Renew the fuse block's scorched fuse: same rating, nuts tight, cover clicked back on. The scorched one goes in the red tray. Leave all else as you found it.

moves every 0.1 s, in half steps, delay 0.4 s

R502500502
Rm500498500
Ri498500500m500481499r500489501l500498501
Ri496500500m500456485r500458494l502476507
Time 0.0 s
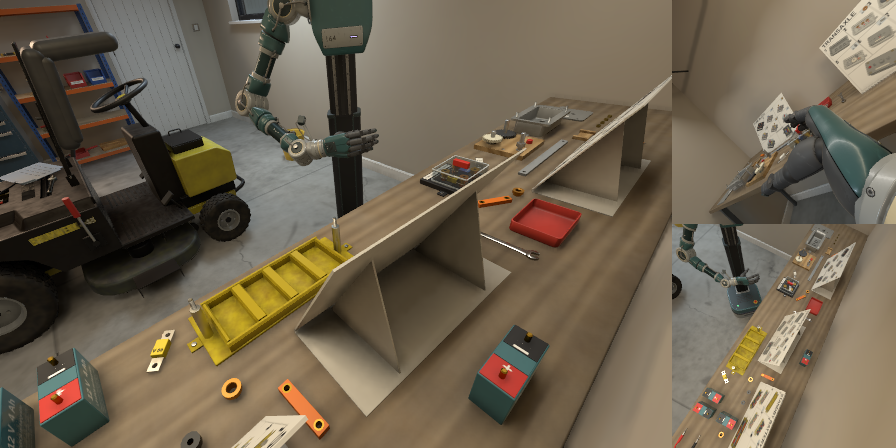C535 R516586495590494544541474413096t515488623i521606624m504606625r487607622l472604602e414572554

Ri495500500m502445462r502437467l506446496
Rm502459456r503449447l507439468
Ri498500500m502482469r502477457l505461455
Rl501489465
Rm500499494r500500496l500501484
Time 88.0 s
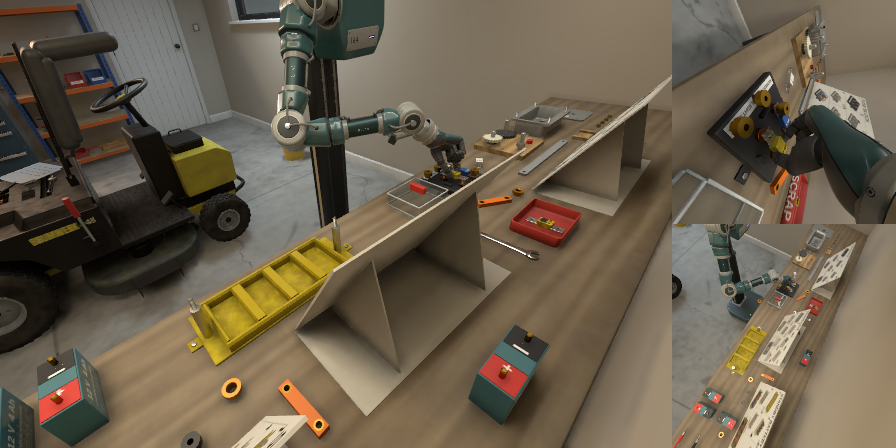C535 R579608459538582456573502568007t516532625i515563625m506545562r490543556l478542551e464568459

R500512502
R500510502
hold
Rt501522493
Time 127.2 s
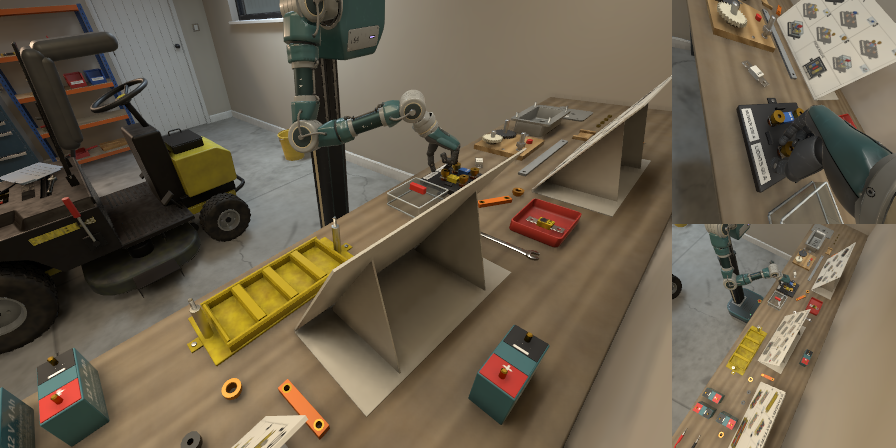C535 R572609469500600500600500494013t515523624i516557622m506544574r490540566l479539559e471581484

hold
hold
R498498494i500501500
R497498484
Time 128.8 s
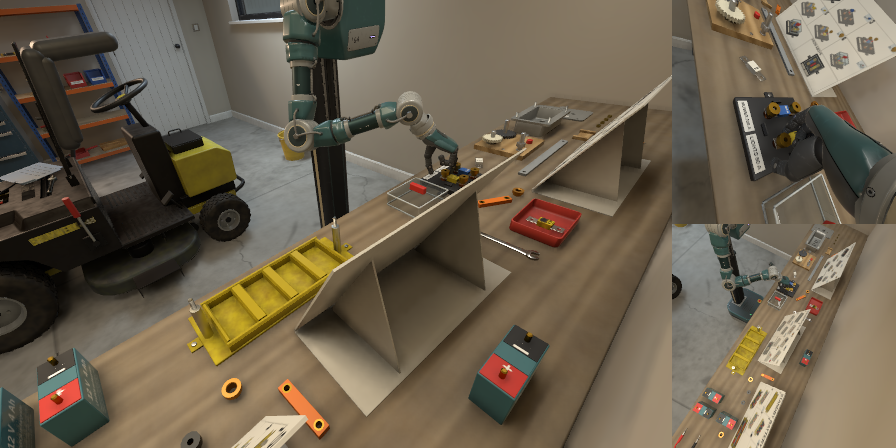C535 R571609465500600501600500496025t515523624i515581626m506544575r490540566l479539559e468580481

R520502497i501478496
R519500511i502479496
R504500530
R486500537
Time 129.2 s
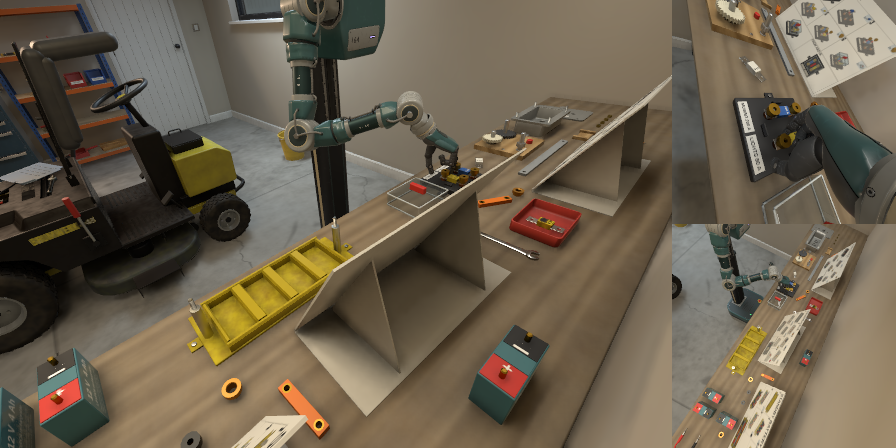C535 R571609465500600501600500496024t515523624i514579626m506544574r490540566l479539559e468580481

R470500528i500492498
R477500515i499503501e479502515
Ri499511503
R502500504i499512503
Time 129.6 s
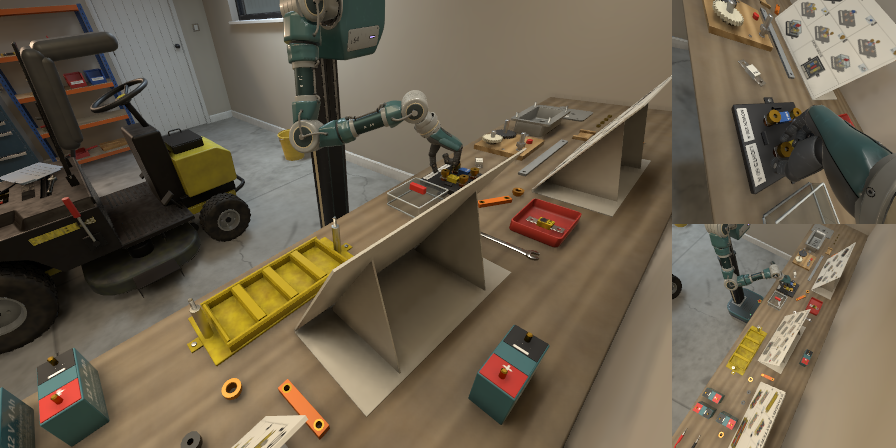C535 R574609468500600500600500495015t515523624i516562623m506543574r490540566l479539559e472581482

hold
hold
Ri500502500
hold
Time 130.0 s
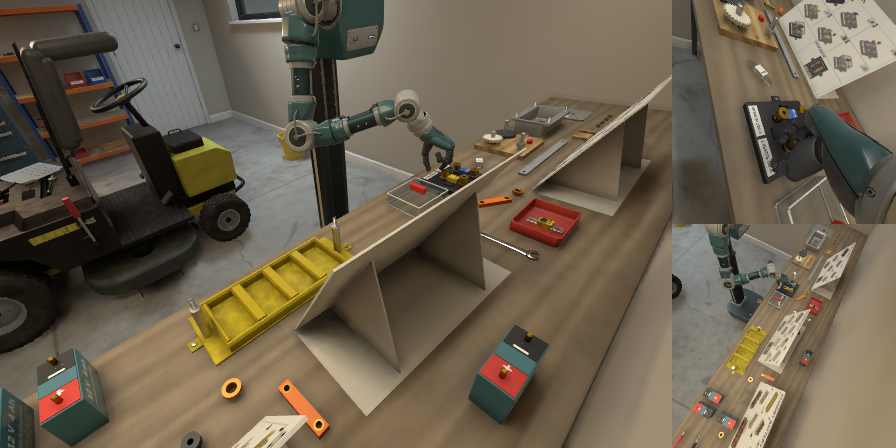C535 R570609471500600500600500494016t515523624i516564624m506544575r490540566l479539559e468581485

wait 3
R496498492
R495496482
R495498476
R497498478i499500500
R498498474
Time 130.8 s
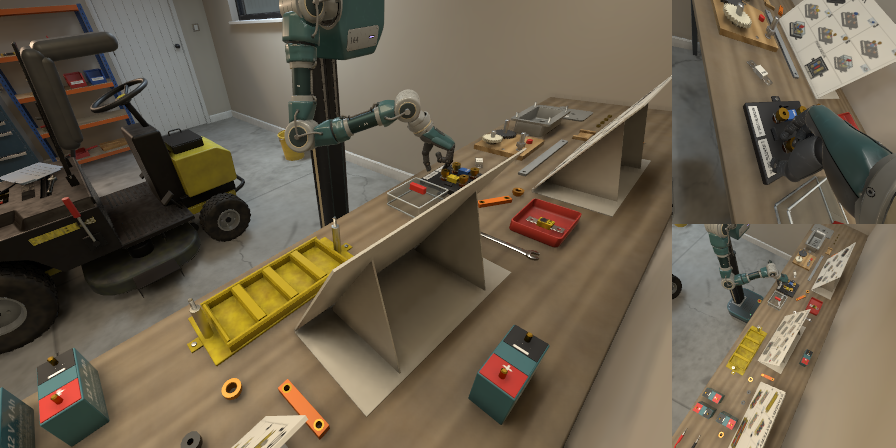C535 R570609471500600500600500494020t515523624i516571625m506544575r490540566l479539559e468581485

R498500470
R498500470
hold
hold
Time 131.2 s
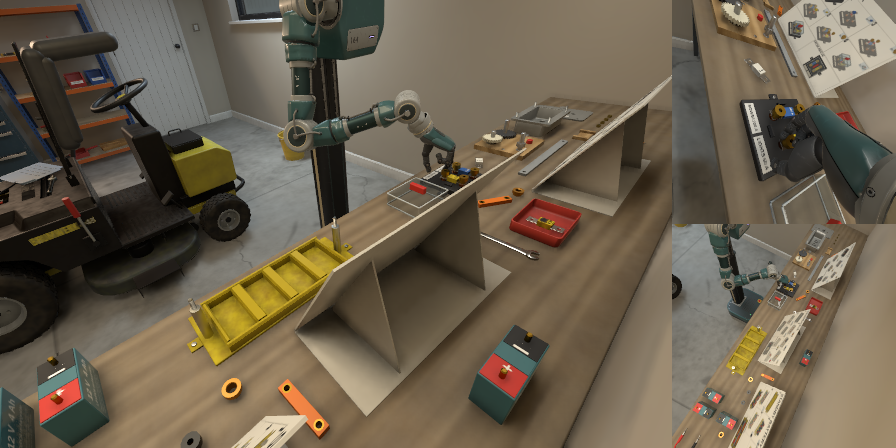C535 R570609468500600501600500496020t515523624i517571626m506544575r490540566l479539559e468580483

Ri495500499
Ri494500499
hold
R499500476i493500499
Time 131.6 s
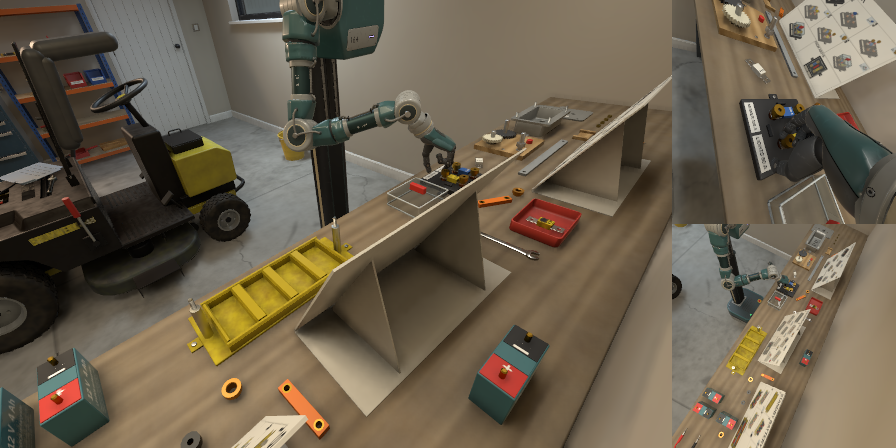C535 R570608468500600502600500497020t515523624i519571626m506544575r490540566l479539559e468580482

R499498490
R500494504494504500500i493499499
R500484504490498497500i493499499
R500472500486490495500
R498460496480482493500i496498499
R492456494476476493500i496497499
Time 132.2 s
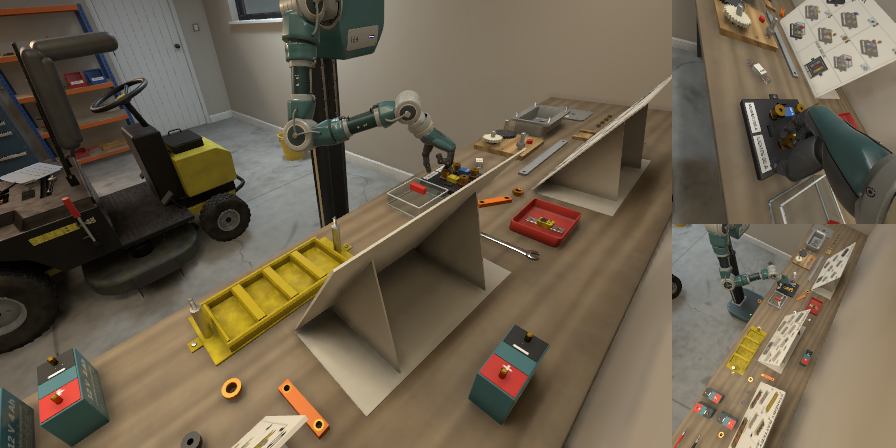C535 R570609468500600501600500497020t515523624i517572625m506544575r490540566l479539559e467580482

R483466487476472493500i500499500
R474480474476470493500
R464490460474468492500i501500500
R457498451475468490500
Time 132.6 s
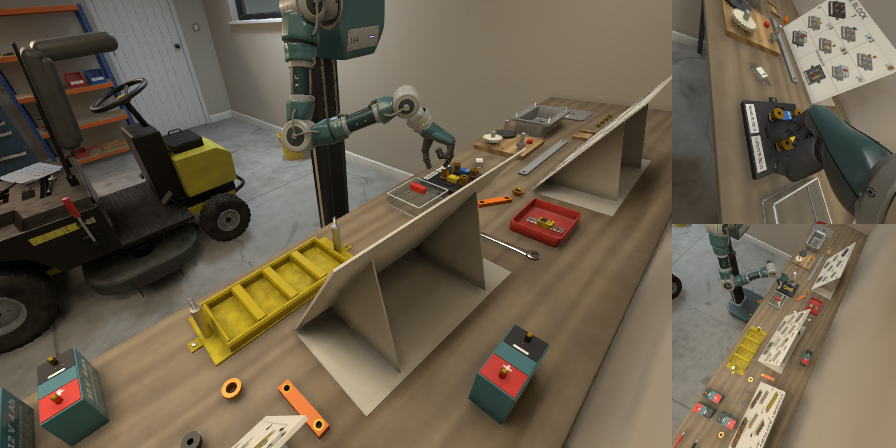C535 R569603468504599491600497507020t515523624i514572625m506544574r490540566l479539559e465579479

R455500449477468491500
R455502449476470493500e432452460
R457502449476470493500e436448462
R457502449476470493500e438440462
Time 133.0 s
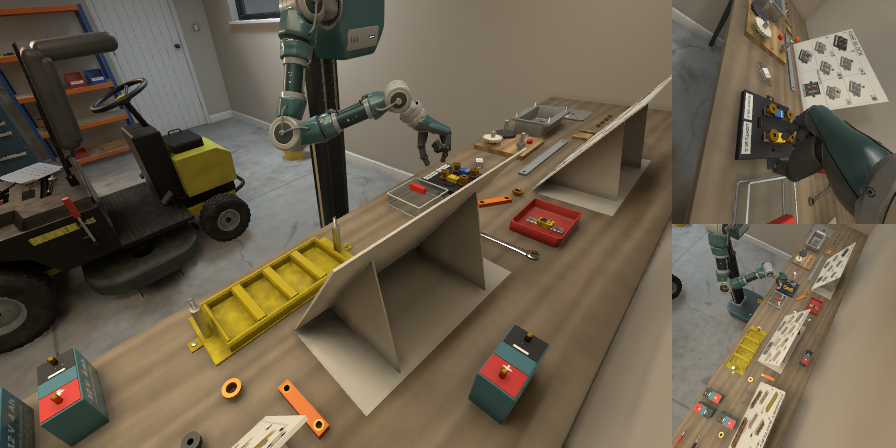C535 R565599462512597477596495526020t515523624i515571625m506544574r490540566l479539559e458574472

R459502451476470493500e442436462
R463502456478472493500e450440467
R470502468484480495500
R481500479490486495500
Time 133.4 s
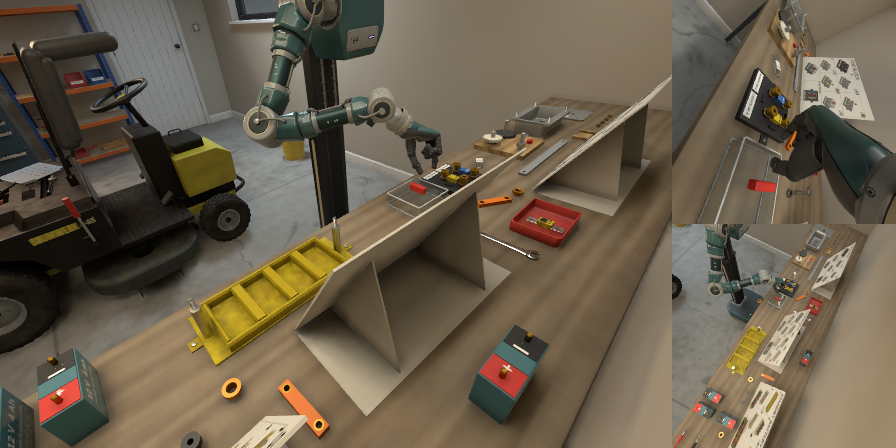C535 R556599450524590465588495548020t515523624i515571625m506544574r490540566l479539559e444564463

R493500492494494498500
hold
R500498504
hold
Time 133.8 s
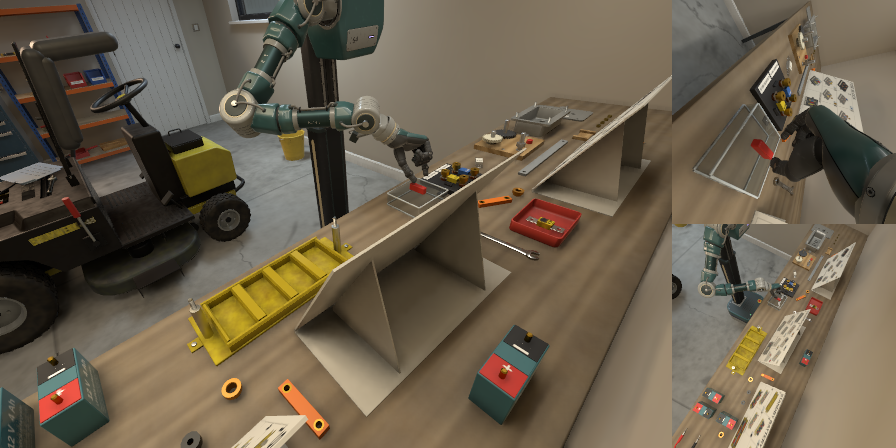C535 R549599440536583458577499564020t515523624i515571625m506544574r490540566l479539559e434553456

hold
hold
R502512504500502500500
R502526506500506500500
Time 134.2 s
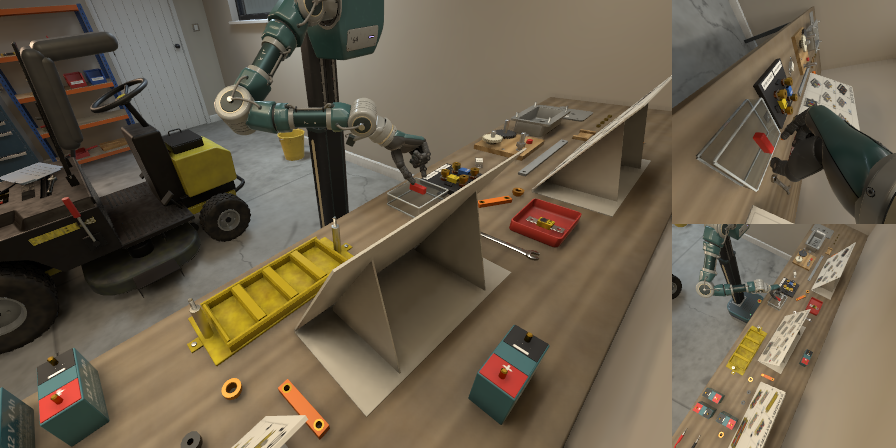C535 R548599439538582457575500566020t515523624i515571625m506544574r490540566l479539559e433551455

R502534506
R500532504
R500526504
R500518504
hold
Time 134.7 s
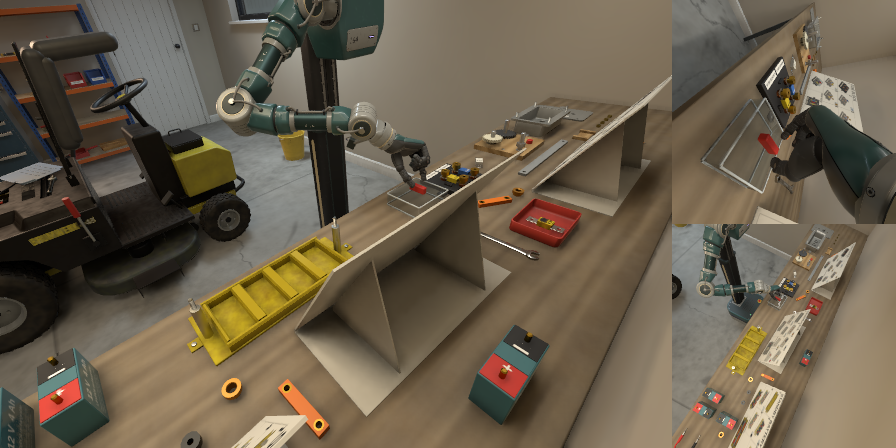C535 R548603439537582456577500564020t515523624i515571625m506544574r490540566l479539559e433552457

hold
hold
Rt500504500i500496500
hold
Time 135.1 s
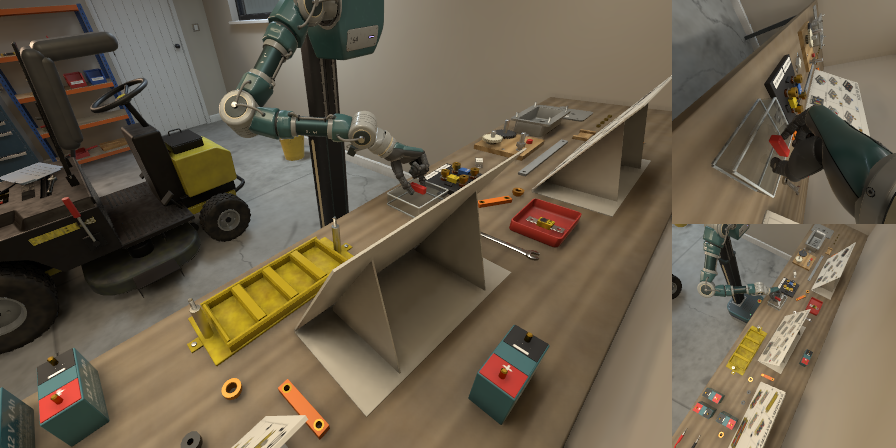C535 R548608439537582456577500564020t515523624i515571625m506544574r490540566l479539559e434554458

Rt500504500i500496500
Rt500504500i500496500
Rt500504500i500496500
Rt500504500i500496500
Rt500504500i500496500
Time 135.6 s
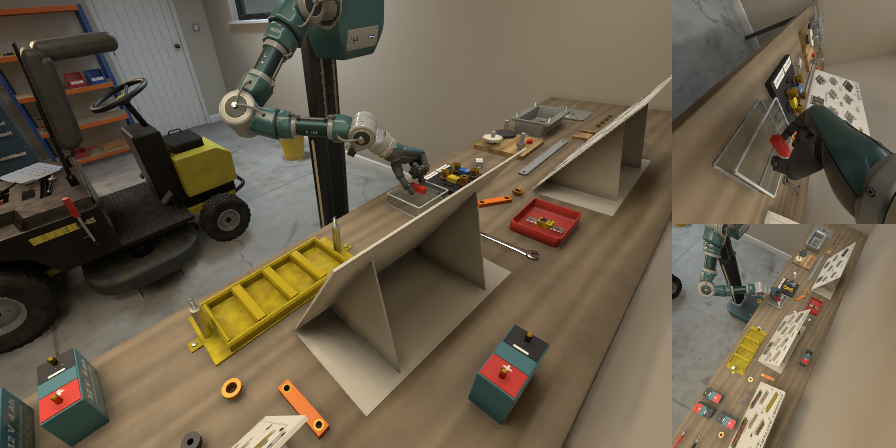C535 R548608439537582456577500564015t515526624i515568625m506544574r490540566l479539559e434554458

Rt500503500i500496500
Rt499504500i500495500
Rt499504500i499501500
Rt500504500
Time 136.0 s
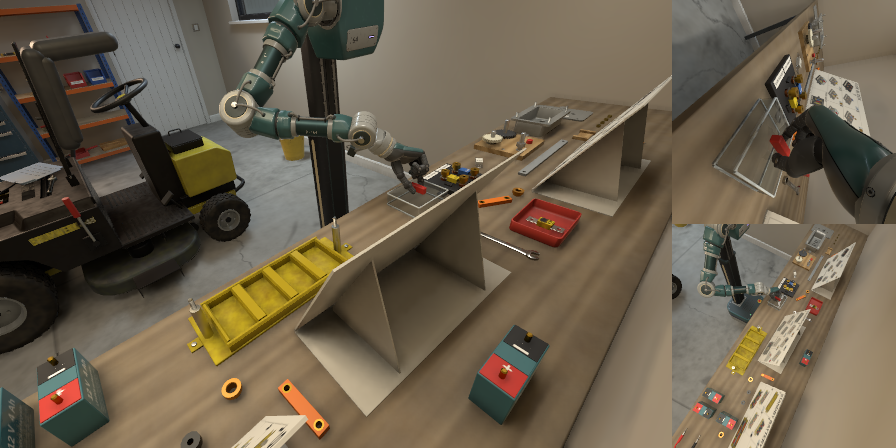C535 R548608439537582456577500564007t516531624i516563625m506544574r490540566l479539559e434554458

Rt500505498i501493498
Rt502517494i504479493m500500497r500500498l500501498
Rt503528487i506469486r500500497l500500497
R500488504t504532484i506468483m500500497
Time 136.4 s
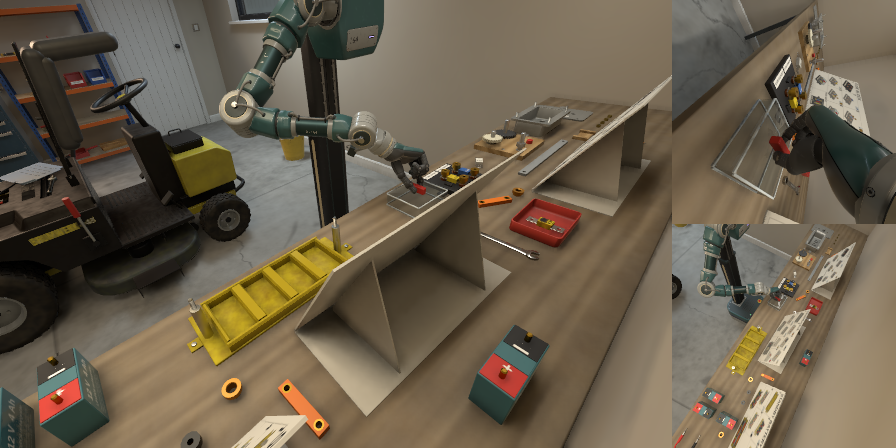C535 R548608439537582456577500564004t515534624i515562626m506544574r490540566l479539559e434554458

R500468504t504533484m500500497r500500497l501501497
R504440504m500500497r500500497l501501498
R510418507t504532484m500500497l501501498
R529426520m500500497r500500497l500500498
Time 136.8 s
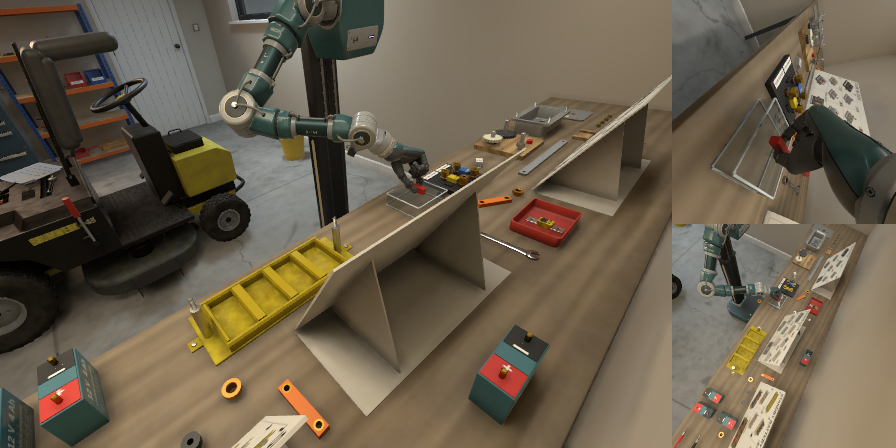C535 R548607440537582456577500564000t515536624i516558625m506544572r490540564l479539557e434554458

R558454540
R579482557500498500500m500500497r500501497l500500498
R588494561500496500500e589566517
R586498561m500500497r500501498l500501498
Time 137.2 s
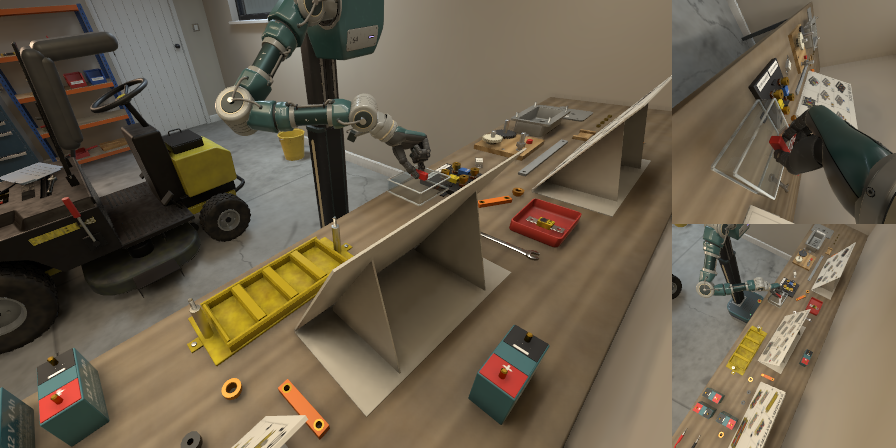C535 R550593441537582455577500564000t515536624i516559625m506544568r490540560l479540554e435552455

R587500559500498500500
R583502559
R581506557500498500500m500501498r499501499l500501499
R563516546
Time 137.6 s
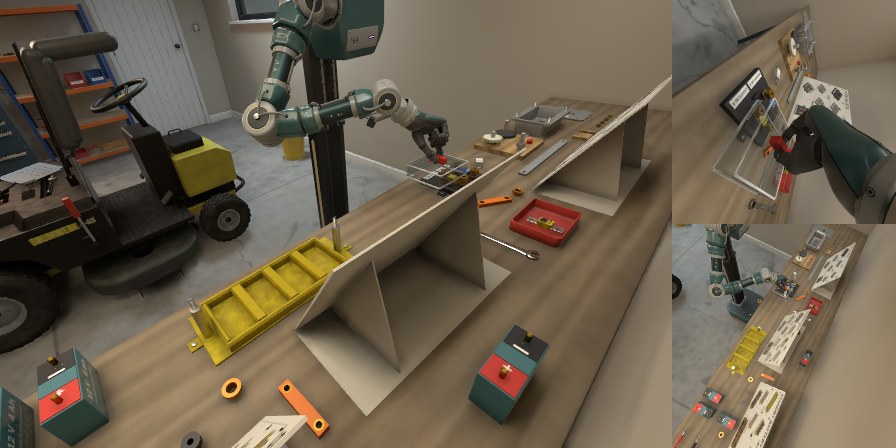C535 R565591451537582456576500565000t515537624i516559625m506544565r490541558l479540552e448562457

R536530526
R511532513500498498500t505531484r500501499
hold
hold
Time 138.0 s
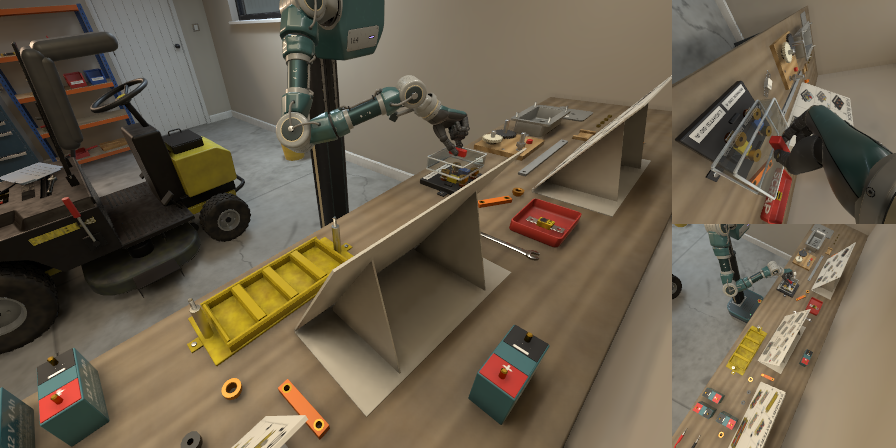C535 R583593463537582457575501566000t515537624i516559625m506545563r490542556l478542551e470572463

hold
R502500502
hold
hold
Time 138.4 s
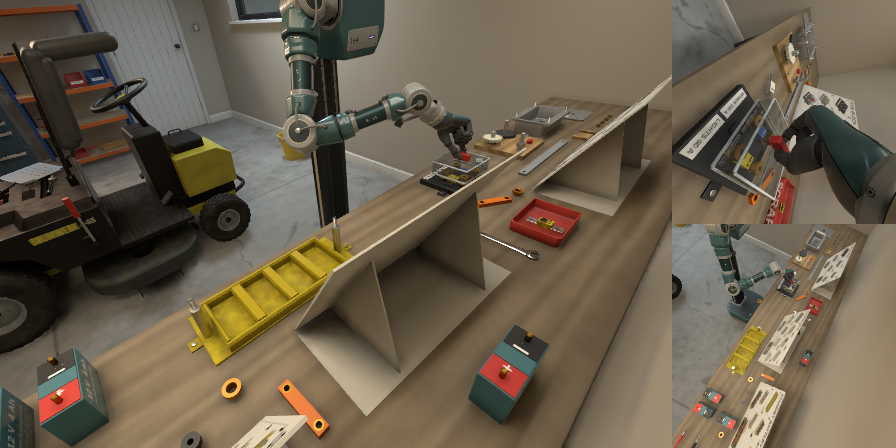C535 R585597464538582457575500567000t515537623i516559625m506545562r490543556l478542550e470573464

hold
R504508500
R508518498500498500500
R506524500
R502522502
R500522504
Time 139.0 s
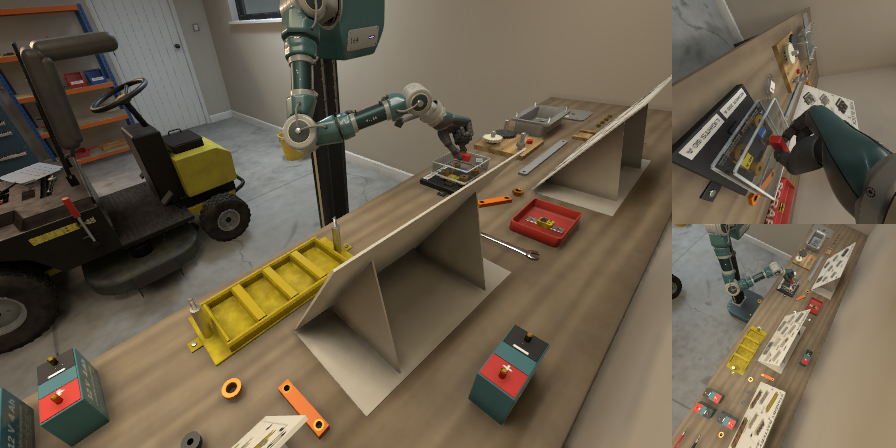C535 R585597464539582457574500567000t515537623i516559625m506545562r490543556l478542550e470573464

R500524504e497504512
R500526502e497506512
R502530500
R502532500
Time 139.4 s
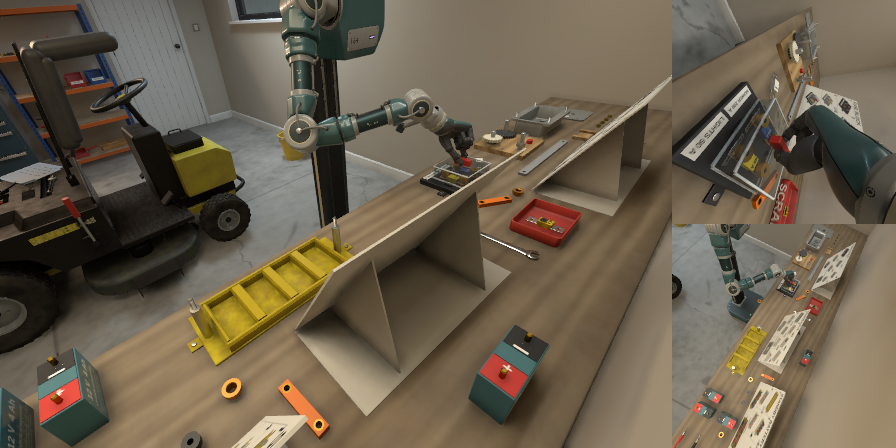C535 R586602464539582458574500567000t516537623i516559625m506545562r490543556l478542550e470573465

hold
R502520498
R502508498
R502502498
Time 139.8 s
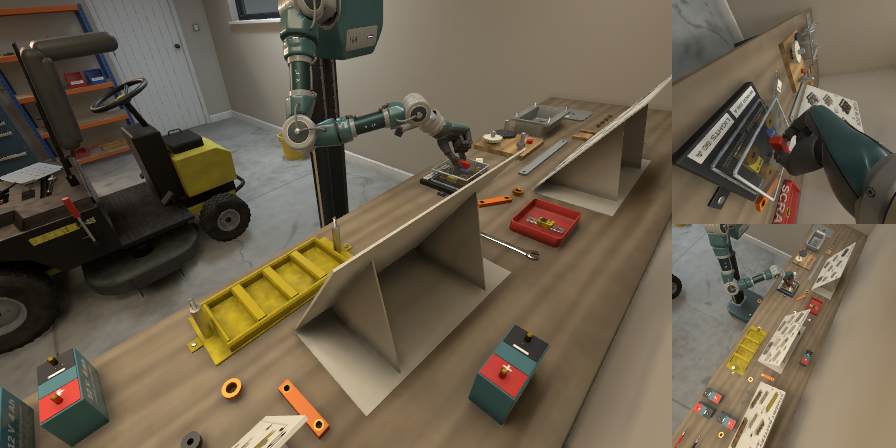C535 R586603464540581457574499567001t515535623i516558624m506545562r490543556l478542550e470574466

R504500500
R502500500
hold
hold
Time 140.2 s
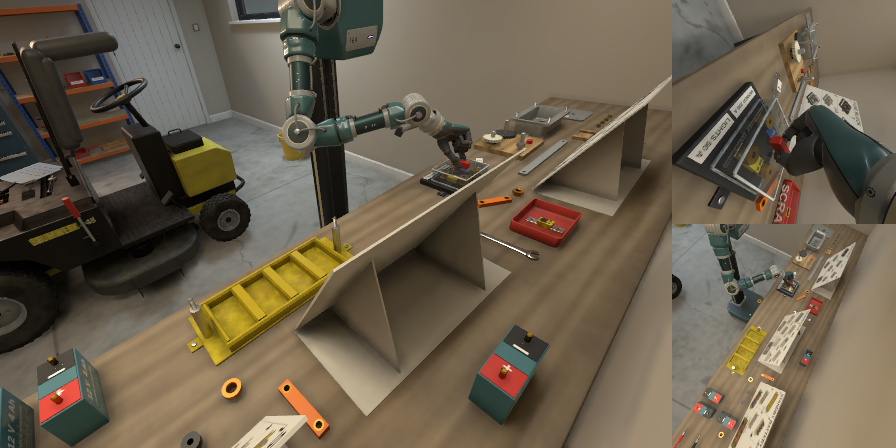C535 R586603464540581457574499567001t515535623i516557624m506545562r490543556l478542550e470574466

Rt502525490i504476489
R504502500t500509497i501491497
Rt500499500i500501500
Rt500499500
R502500500t500499500i500502500
R500494500t500499500i499502500
R500478500t500494500i499506500m500500502r500499502l500499501
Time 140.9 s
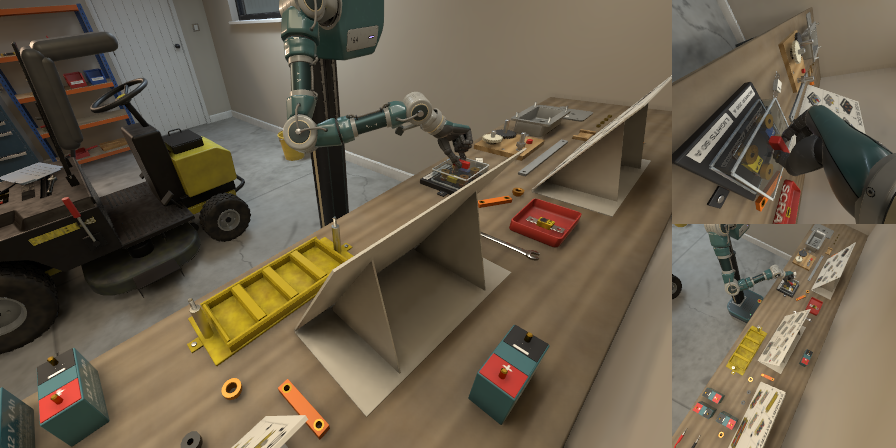C535 R586603464539582458574500567002t516535624i517558625m506545562r490543556l478542550e470574466

R498458504t499488500i499512500r500497503l500499503
R487440517t499490500m500499507r500498506l501497504
R476430533m500497506r500499504l501498505
R461432548m500499508r500500503l501499503
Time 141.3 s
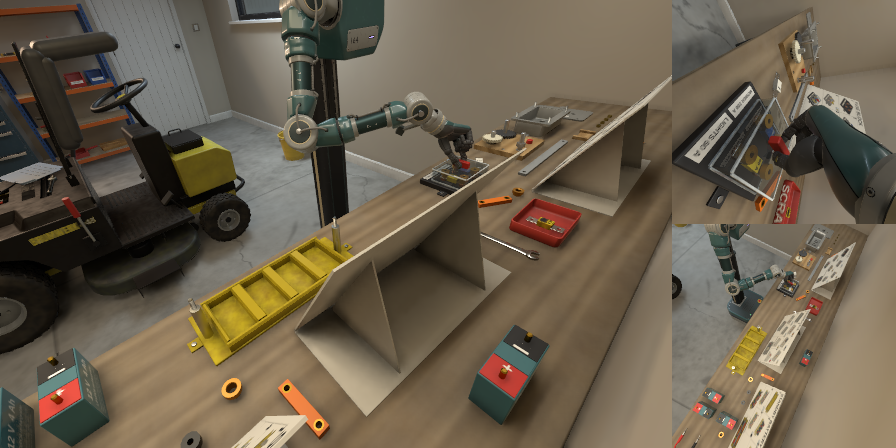C535 R586603464539582458574500567006t516532624i516560625m506545562r490543556l478542550e470574466

R452440559i500501501r500501504l500500502e479504513
R446448565m500501504l500500502e479506519
R448452565r500500502e481506519
R455458555r500500502l501500502e487506515
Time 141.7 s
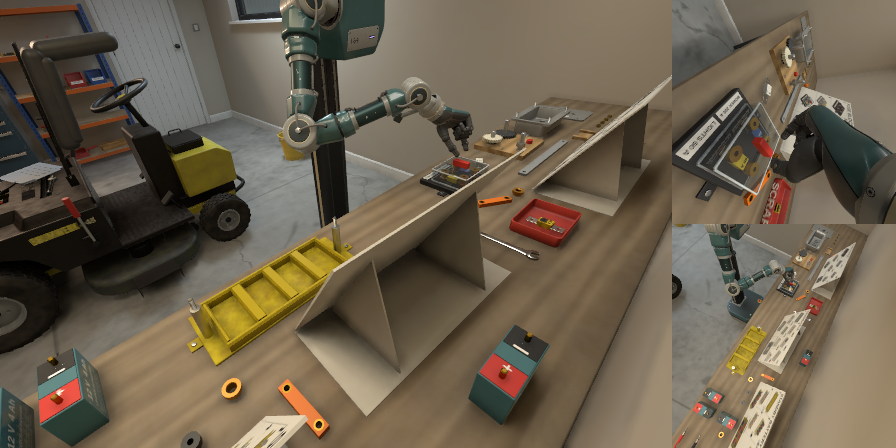C535 R583590468539582458574499567021t515521624i515572625m506543569r490540561l479539555e469573464

R463466544
R478480527r500500501l500500502
Rl500500501
hold
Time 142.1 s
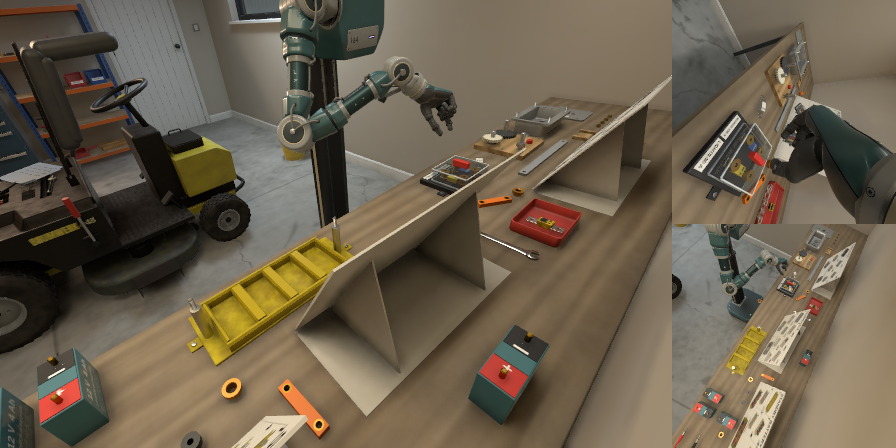C535 R572579480539582458574499567022t515521624i515573626m506544574r490541565l478539558e465574468

hold
hold
hold
hold
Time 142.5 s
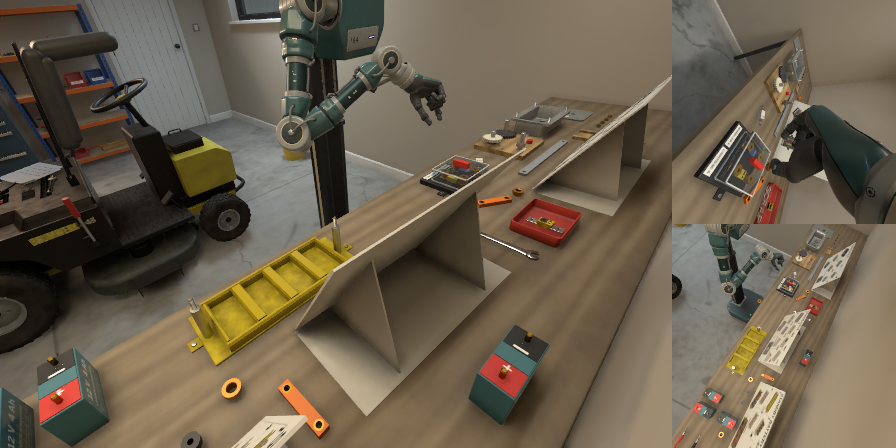C535 R568575484539582458574499567022t515521624i515573626m506544574r490541566l478539559e464574469

hold
hold
hold
hold
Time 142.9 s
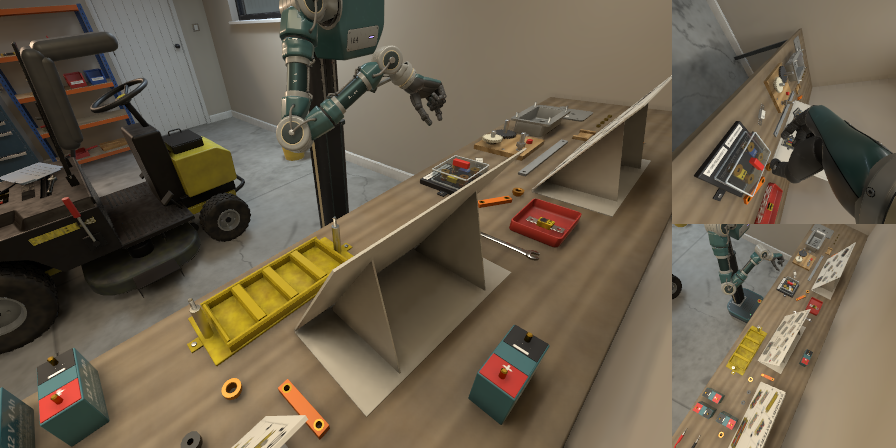C535 R568576484539582458574500567022t515521624i515573626m506544574r490541566l479539559e464574469

hold
hold
hold
hold
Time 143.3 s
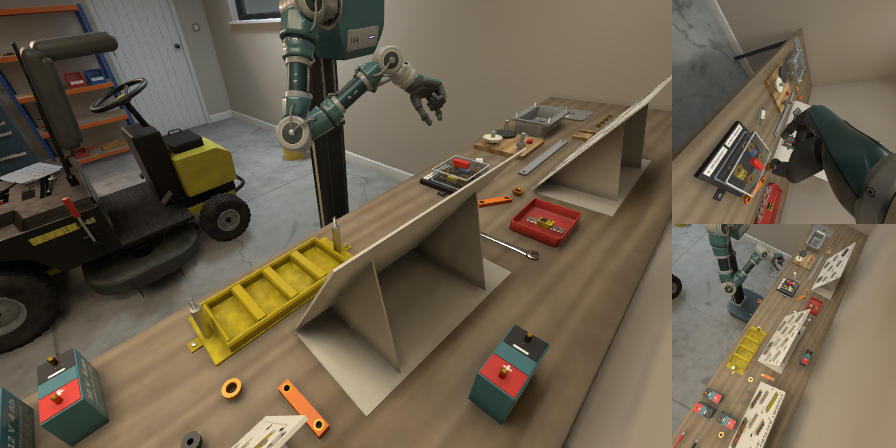C535 R568576484539582458574500567022t515521624i515573626m506544574r490541566l479539559e465574469

done
